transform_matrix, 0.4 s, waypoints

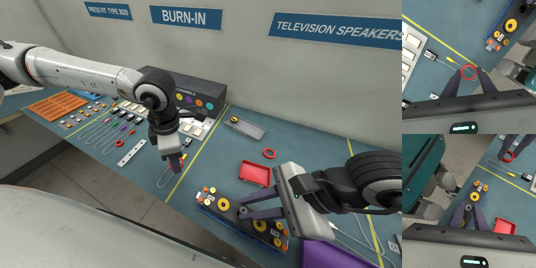R 270 -59 96, -11 51 -85, 98 22 1, 25. L 339 173 106, 0 0 -100, -84 -55 0, 50. Base. Camera 145 24 495, 64 21 -74, 31 -95 0
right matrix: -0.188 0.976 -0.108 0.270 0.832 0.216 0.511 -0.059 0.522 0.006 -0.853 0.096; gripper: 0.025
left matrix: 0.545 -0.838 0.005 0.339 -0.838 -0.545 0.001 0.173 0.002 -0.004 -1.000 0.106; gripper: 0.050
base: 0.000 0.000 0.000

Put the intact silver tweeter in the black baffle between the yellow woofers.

right matrix: -0.187 0.976 -0.109 0.269 0.832 0.216 0.511 -0.059 0.522 0.005 -0.853 0.065; gripper: 0.021
left matrix: 0.555 -0.832 -0.001 0.339 -0.832 -0.555 -0.003 0.173 0.001 0.002 -1.000 0.106; gripper: 0.045
base: 0.000 0.000 0.001
